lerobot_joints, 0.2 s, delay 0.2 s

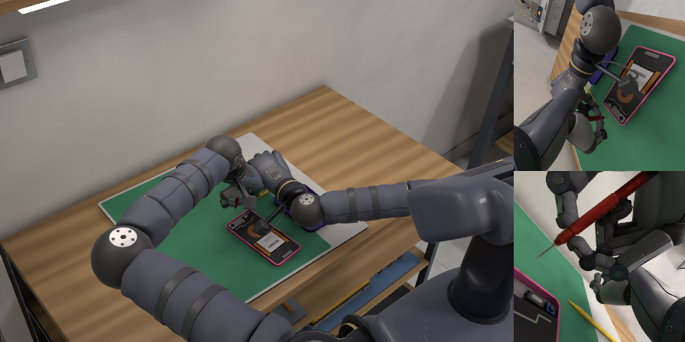R joints 70 12 -92 79 -20 -60 83, 718 36 836, 77 -5 -64, 62 31 73, 0, tips 35 65 102, 21 42 64, 5 40 64, -10 38 59, -22 38 55. L joints 96 37 -99 90 90 -56 -32, 612 126 854, 29 28 -92, -21 95 23, 0, tips 18 -36 106, 19 -57 108, 6 -45 63, -10 -43 56, -22 -42 51. Torso joints 561. Base. Camera -283 470 1796, 69 -31 -66, -39 -92 2
{"right_j1.pos": 69.5, "right_j2.pos": 12.5, "right_j3.pos": -91.7, "right_j4.pos": 78.9, "right_j5.pos": -19.5, "right_j6.pos": -59.6, "right_j7.pos": 83.4, "right_grip.pos": 0, "right_thumb_x.pos": 34.7, "right_thumb_y.pos": 65.1, "right_thumb_z.pos": 102.0, "right_index_x.pos": 20.7, "right_index_y.pos": 41.7, "right_index_z.pos": 63.9, "right_middle_x.pos": 5.4, "right_middle_y.pos": 40.0, "right_middle_z.pos": 64.2, "right_ring_x.pos": -9.9, "right_ring_y.pos": 38.0, "right_ring_z.pos": 59.0, "right_little_x.pos": -22.1, "right_little_y.pos": 37.8, "right_little_z.pos": 54.8, "left_j1.pos": 96.0, "left_j2.pos": 36.6, "left_j3.pos": -98.5, "left_j4.pos": 90.0, "left_j5.pos": 89.7, "left_j6.pos": -55.7, "left_j7.pos": -31.7, "left_grip.pos": 0, "left_thumb_x.pos": 17.9, "left_thumb_y.pos": -36.4, "left_thumb_z.pos": 106.4, "left_index_x.pos": 19.0, "left_index_y.pos": -57.2, "left_index_z.pos": 108.1, "left_middle_x.pos": 6.0, "left_middle_y.pos": -45.4, "left_middle_z.pos": 63.2, "left_ring_x.pos": -9.8, "left_ring_y.pos": -43.2, "left_ring_z.pos": 56.0, "left_little_x.pos": -21.9, "left_little_y.pos": -41.6, "left_little_z.pos": 50.7, "t1.pos": 560.9, "forward.pos": 0.0, "left.pos": 0.0, "turn_left.pos": 0.0}

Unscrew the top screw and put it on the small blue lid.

{"right_j1.pos": 69.5, "right_j2.pos": 12.4, "right_j3.pos": -91.7, "right_j4.pos": 78.8, "right_j5.pos": -19.5, "right_j6.pos": -59.5, "right_j7.pos": 83.4, "right_grip.pos": 0, "right_thumb_x.pos": 34.3, "right_thumb_y.pos": 65.5, "right_thumb_z.pos": 101.7, "right_index_x.pos": 20.6, "right_index_y.pos": 41.7, "right_index_z.pos": 64.5, "right_middle_x.pos": 5.4, "right_middle_y.pos": 39.7, "right_middle_z.pos": 64.3, "right_ring_x.pos": -9.9, "right_ring_y.pos": 38.0, "right_ring_z.pos": 58.9, "right_little_x.pos": -21.8, "right_little_y.pos": 37.4, "right_little_z.pos": 55.0, "left_j1.pos": 97.1, "left_j2.pos": 37.7, "left_j3.pos": -102.7, "left_j4.pos": 96.6, "left_j5.pos": 71.0, "left_j6.pos": -52.0, "left_j7.pos": -9.5, "left_grip.pos": 0, "left_thumb_x.pos": 18.8, "left_thumb_y.pos": -44.3, "left_thumb_z.pos": 102.0, "left_index_x.pos": 19.8, "left_index_y.pos": -51.8, "left_index_z.pos": 105.7, "left_middle_x.pos": 6.0, "left_middle_y.pos": -45.3, "left_middle_z.pos": 63.1, "left_ring_x.pos": -10.0, "left_ring_y.pos": -42.5, "left_ring_z.pos": 55.7, "left_little_x.pos": -21.6, "left_little_y.pos": -41.7, "left_little_z.pos": 50.6, "t1.pos": 560.4, "forward.pos": 0.0, "left.pos": 0.0, "turn_left.pos": 0.0}
